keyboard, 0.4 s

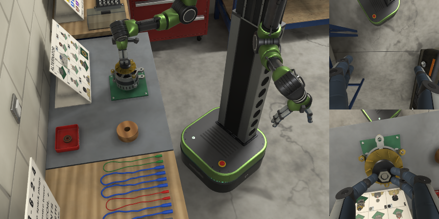R -240 1244 1410, 0 100 -4, 11 -4 -99, 26, tips 0 -22 144, 12 22 146, -12 21 146. L 493 1184 938, 0 100 0, 100 0 6, 126, tips 0 75 145, 12 -74 147, -12 -74 147. Base. Camera 1439, -2 76 65, 100 3 0

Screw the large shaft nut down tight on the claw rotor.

R> a1 f1 s1 q29 z2 thumb 0 -1 1 middle 0 2 0
